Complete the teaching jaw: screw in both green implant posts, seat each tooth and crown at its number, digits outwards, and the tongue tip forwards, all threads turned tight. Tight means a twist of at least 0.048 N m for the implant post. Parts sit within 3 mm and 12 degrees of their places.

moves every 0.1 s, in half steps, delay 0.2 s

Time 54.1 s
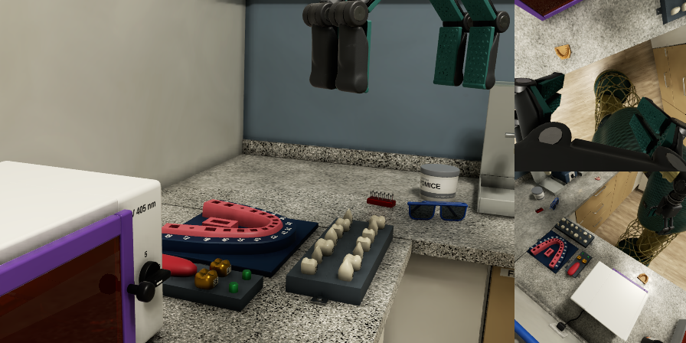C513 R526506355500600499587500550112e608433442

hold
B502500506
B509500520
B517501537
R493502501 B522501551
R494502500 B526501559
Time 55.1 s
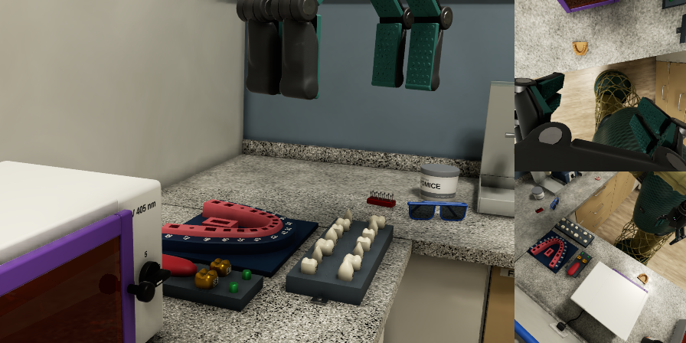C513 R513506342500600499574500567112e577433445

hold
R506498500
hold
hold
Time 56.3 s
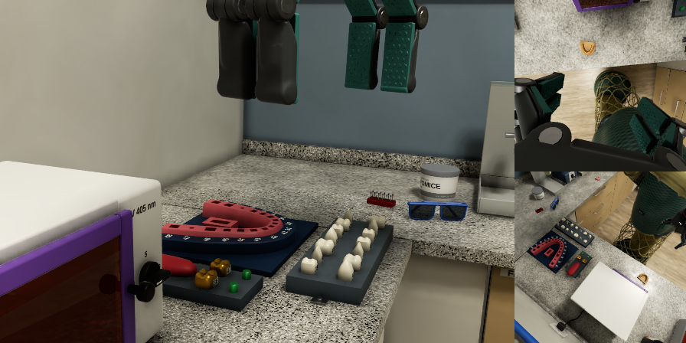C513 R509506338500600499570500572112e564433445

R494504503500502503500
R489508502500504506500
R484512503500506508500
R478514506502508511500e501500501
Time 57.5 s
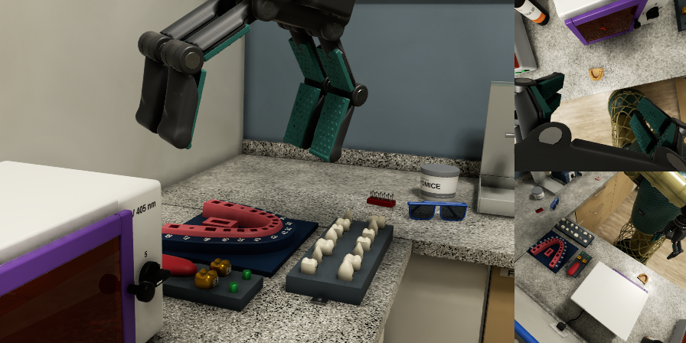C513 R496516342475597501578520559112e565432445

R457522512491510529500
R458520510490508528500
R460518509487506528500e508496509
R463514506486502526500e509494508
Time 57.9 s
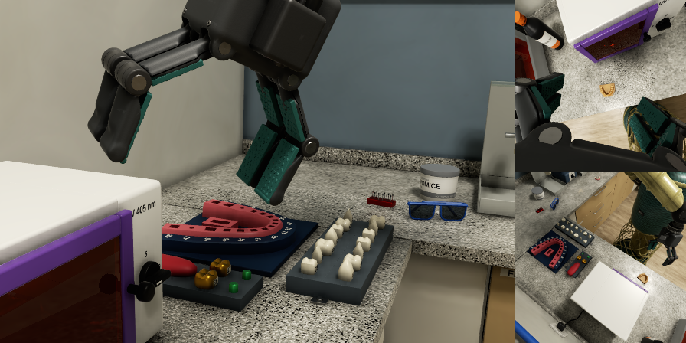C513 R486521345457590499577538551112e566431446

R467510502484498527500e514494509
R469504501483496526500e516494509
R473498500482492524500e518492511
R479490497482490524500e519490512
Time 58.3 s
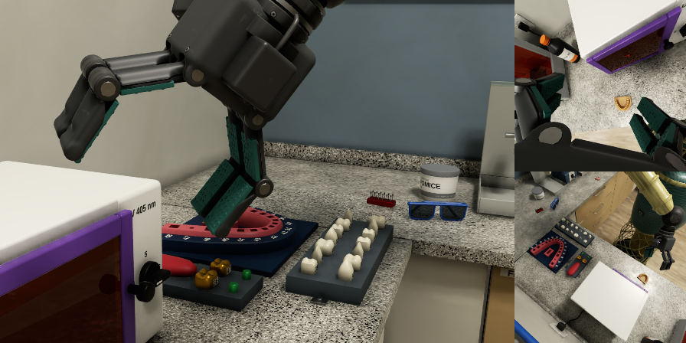C513 R478524346440579490568558545112e568430447

R486486496482486522500e523490514
R492484494482482519500e526490514
R499482493485480516500e526490514
R507482493486476515500e527490516
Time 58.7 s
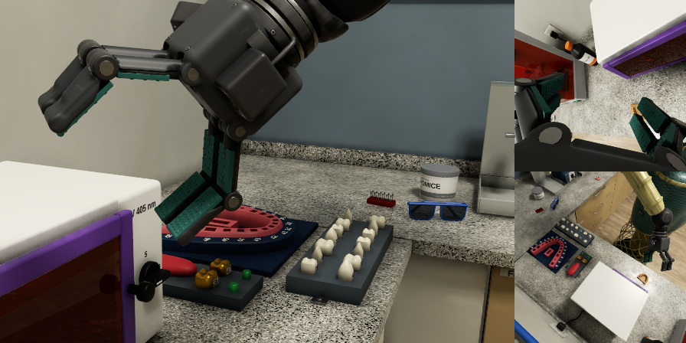C513 R474522346429566474553574542112e572428450

R516486497488474511500e529488517
R524492497490474507500e529490517
R533500500493472501500e530490516
R541508504496470498500e530490516
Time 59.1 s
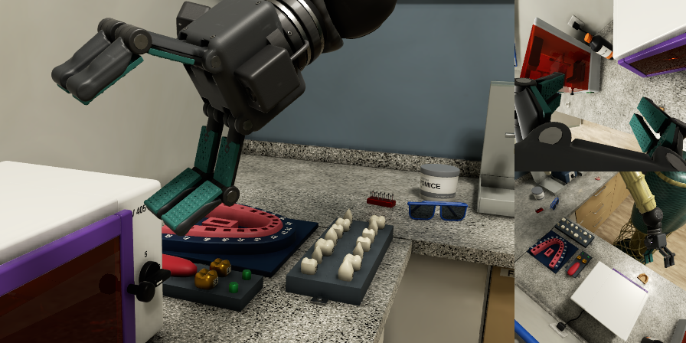C513 R476519345429556456538582543112e578426452

R548512508499472496500e530490516
R554522516503472492500e530490513
R557528522506472489500
R559532530509474486500
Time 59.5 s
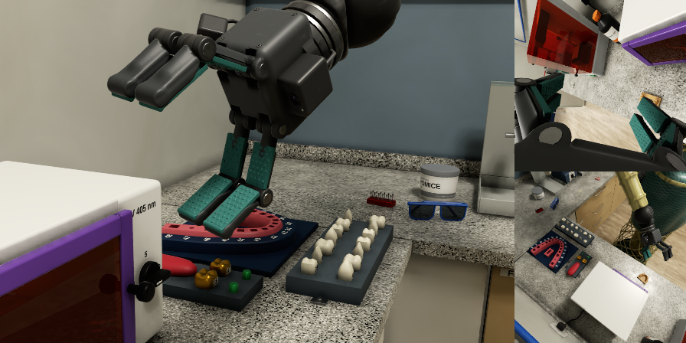C513 R486521346441555441530583548112e585424456

R562536536514478482500e531486507
R563540543517480482500e529488506
R564546553521480481500e531488507
R561544559522482480500e528490507
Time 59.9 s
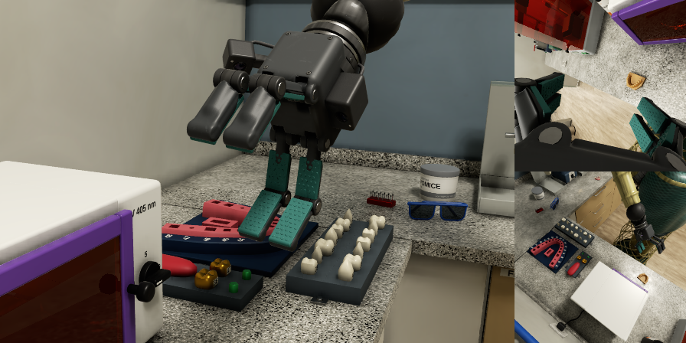C513 R499528353459565436529576559112e591422459

R557542564524486481500e527490506
R554542567527490482500e525490504
R551538569528492483500e524492503
R547536573528492483500e524492503
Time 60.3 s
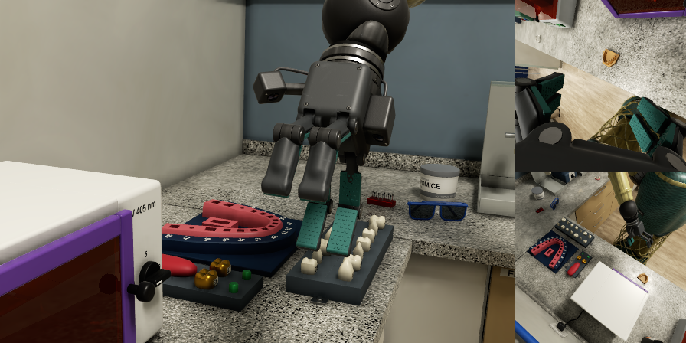C513 R513538366476580444530561574112e598420462

R543532575529494485500e521492503
R537528574528498486500e520492501
R534524571528498489500e520492501
R533522570528500489500e517494501
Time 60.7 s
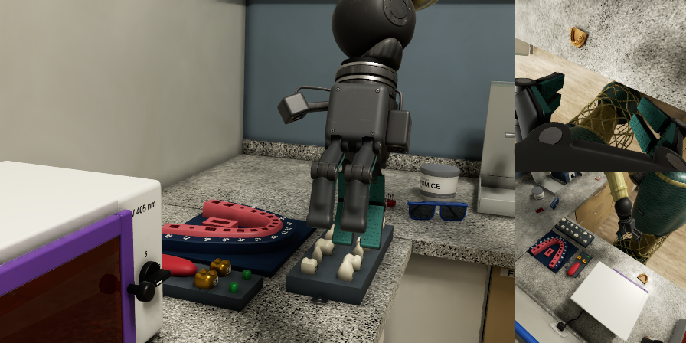C513 R523546382488591461533541585112e604419464

R528516567526500490500e516492499
R522512561523500493500e514492498
R518510556522502494500e513494499
R517508552520502495500e510496499
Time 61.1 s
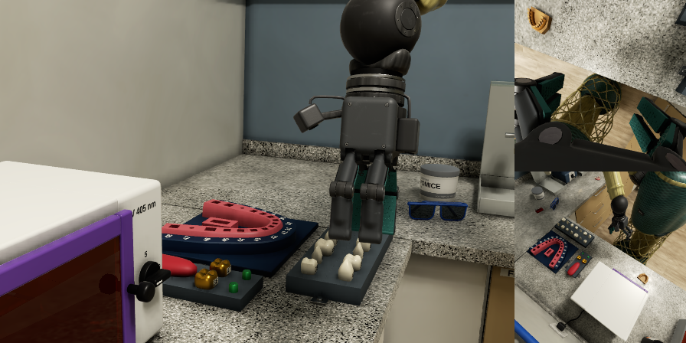C513 R530550398496598479535521591112e608418465

R514506546519502497500e509496498
R512504537516502497500e506496497
R510502529514502498500e506496497
R507500523510500499500e506496497
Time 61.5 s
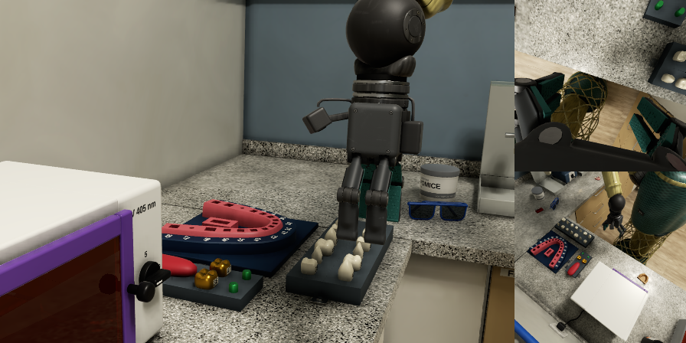C513 R534552409499600493537507593112e612418466

R505500517507500499500e503498497
R501500510e500498497
R500500503e499500499
Re499500499
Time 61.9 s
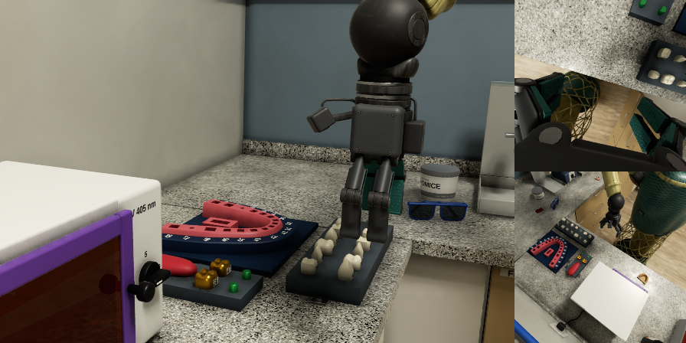C513 R536552414500600499537501593112e613417466

hold
R500500500
R500500500501500499460
R494502505501494499460
R485506513500484500460
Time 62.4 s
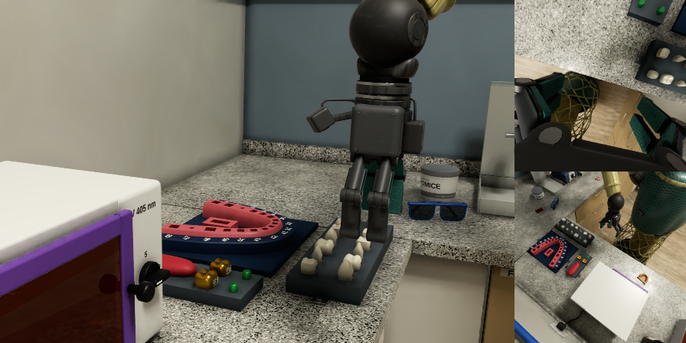C513 R536552414500600500538500593112e613417466

R465516536500458500460e489548548
R440526562501430501460e482576573
R428534575500416500460e477588577
R426534577500414500479e478586568
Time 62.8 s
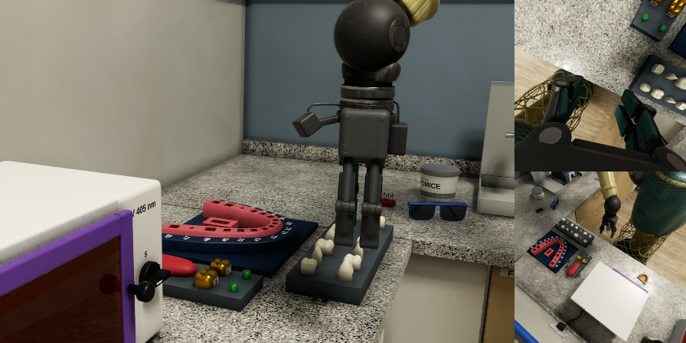C513 R530555420500600500515500599057e611422470

R427532574501414501500e477584558
R428530573503414503500e477580550
R427534574501412501500e472578541
R427538574501414501500e473576535
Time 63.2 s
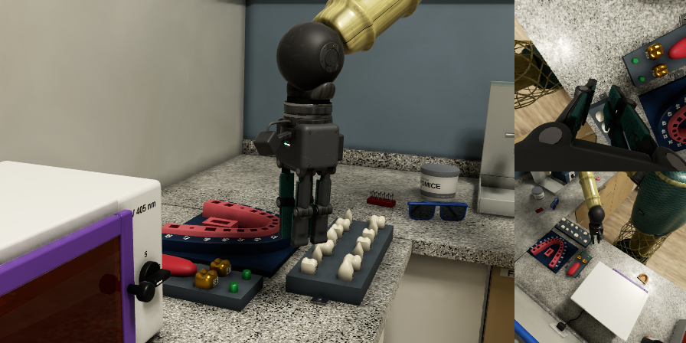C513 R515562437501600500452501588024e606441486

R433540569501420501500e476570530
R455542546500446503500e479554519
R478542523500472503500e484532509
R493528507503490503500e490518504
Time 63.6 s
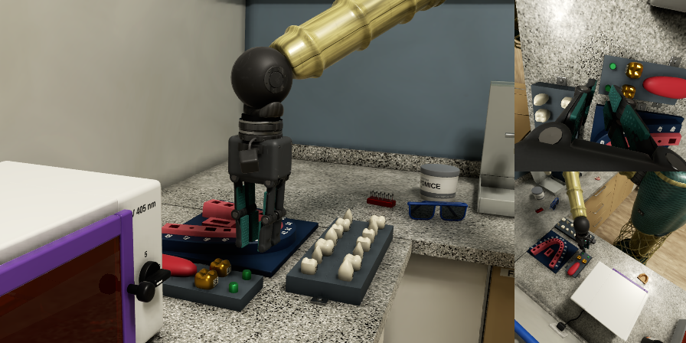C513 R500571452501600499411501545024e601459494

R497512500
R499504499501500501500
R499500499
hold
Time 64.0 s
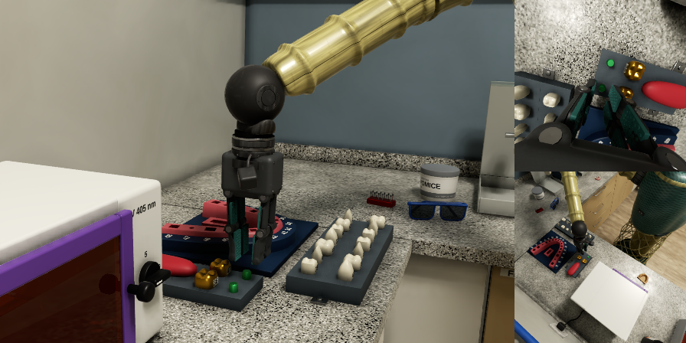C513 R499576454500600500407500538024e598464495

hold
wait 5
R497510497499500499494
R495520494
R495530494
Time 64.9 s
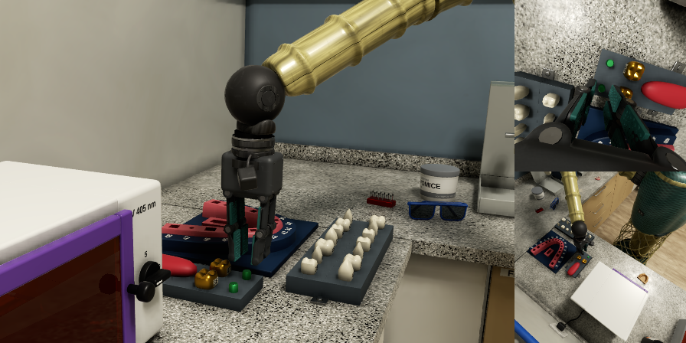C513 R499576454500600500407500538024e598464495

R497530497
R500526500
R500520500
hold
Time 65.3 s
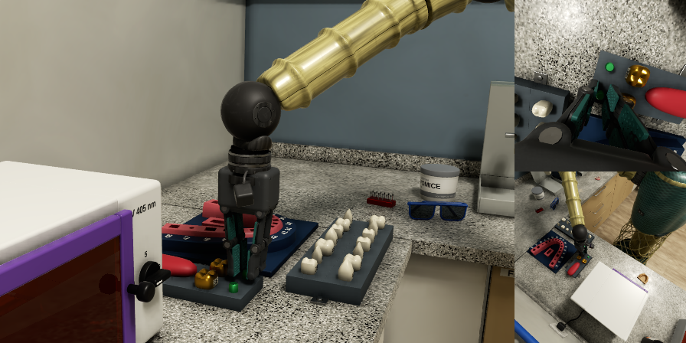C513 R498582453501600500407501538018e595466495

hold
R500502500499500501488
hold
R500502500500500500500
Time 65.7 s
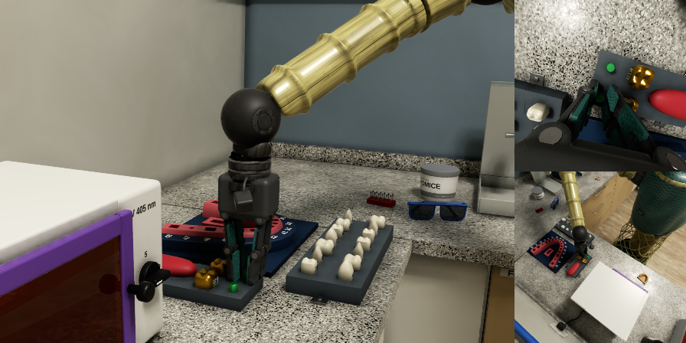C513 R498584453500600500407501538018e594467495

hold
hold
hold
R500494500e504504504
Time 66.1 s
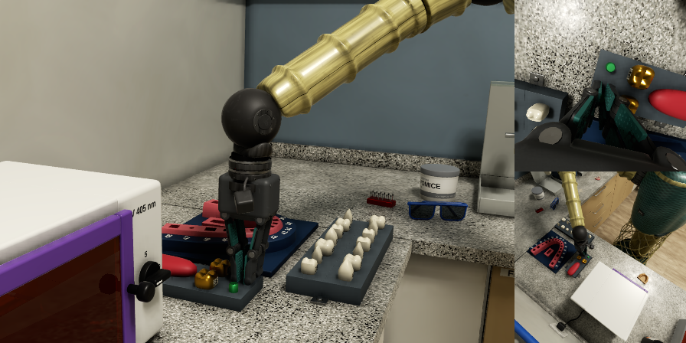C513 R498584453500600499407500538008e594467495

R500484500500500500497
R500470500500500500497
R499456501500496500497
R488440516500480500497e520484501
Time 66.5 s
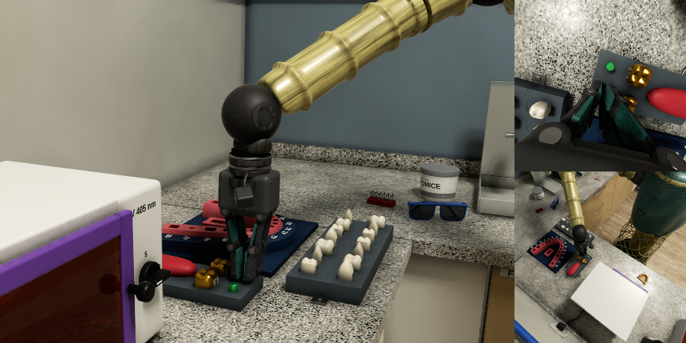C513 R498582453500600499407501538008e595467496

R477434537501460501497e519496507
R464456556500440500497e509520513
R455484570500424500497e498538515
R450500577501416501497e488546514
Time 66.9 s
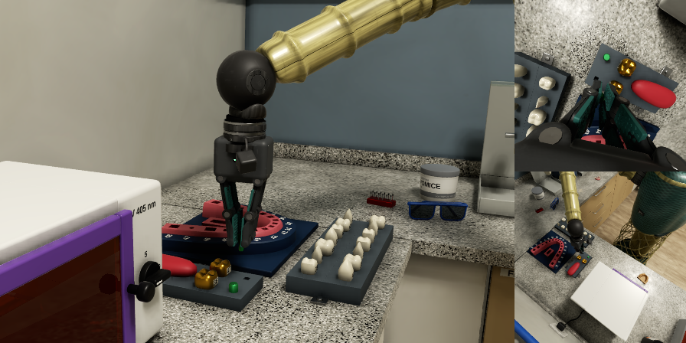C513 R494569459500600499402500517008e599464496

R452500578501414501497e487546512
R452500575501416501497e484546509
R453500574501418501497e482556510
R453500574501418501497e481556509
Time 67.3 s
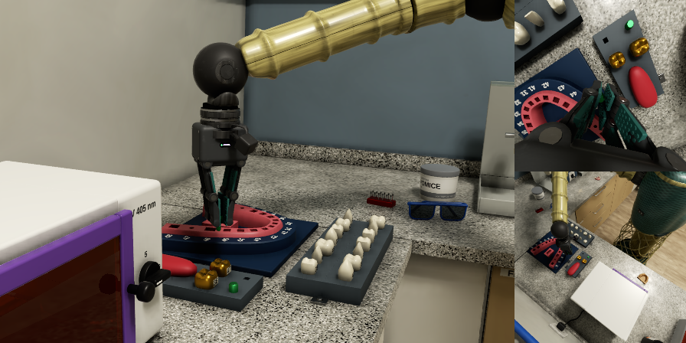C513 R484568476501600499410500456008e597473499

R455504573503420503497e478554506
R463514557503434503497e479550503
R472526541501452501497e482542500
R485524522501474501497e486524499
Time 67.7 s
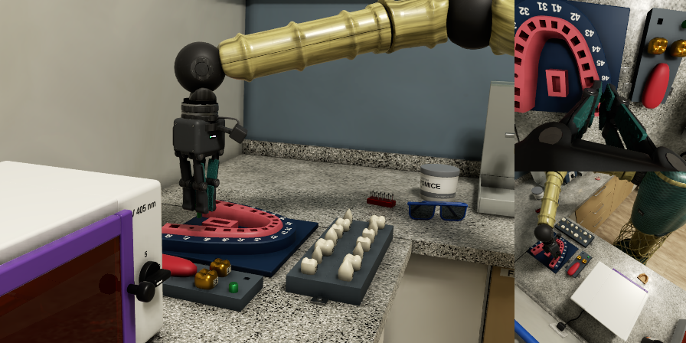C513 R475569491500600499450499413008e593485501

R494514505501490501497e494510500
R500504500503498500497
R501500499503500500497
R499500499501500501497
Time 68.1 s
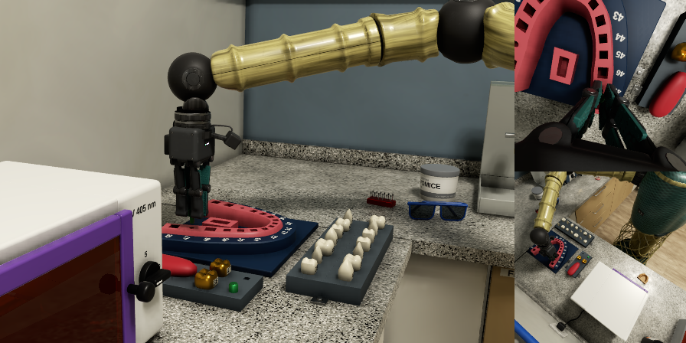C513 R472573496500600499466499406008e590491501

R499500499500500500497
R500498500500502500497
R501498499500500500497
R501500499500500500497
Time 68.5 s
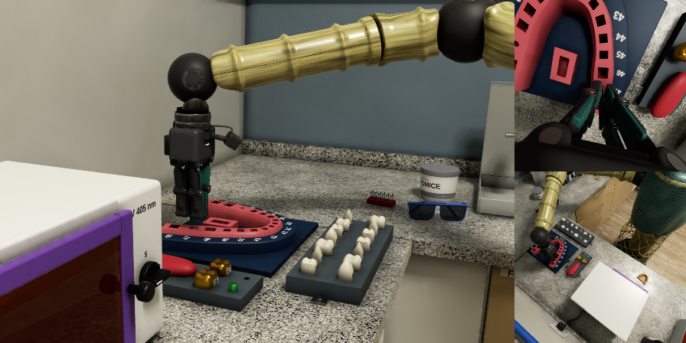C513 R472573496500600500466500406008e590491501

R500500500500500500497
R500500500500500500497
R499500499500500500497
R499500499500500500497
R499500499500500500497
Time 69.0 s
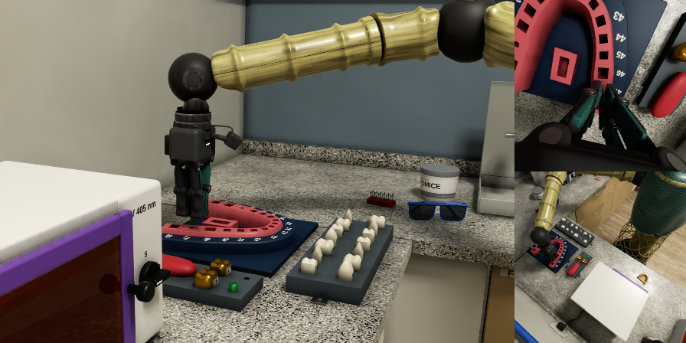C513 R472573496500600499466500406008e590491501

R499504499499500499497
R499508496500500497497
R499514496500500497497
R499516499499500499497
R500516500500500500497
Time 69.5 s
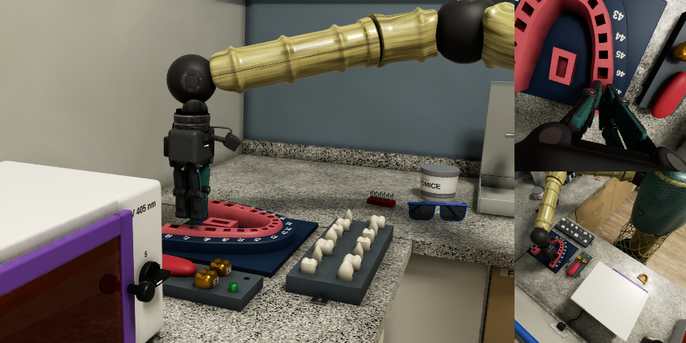C513 R472574495501600499466500406008e589491500

R500514500500500500497
R499508499500500500497
hold
hold
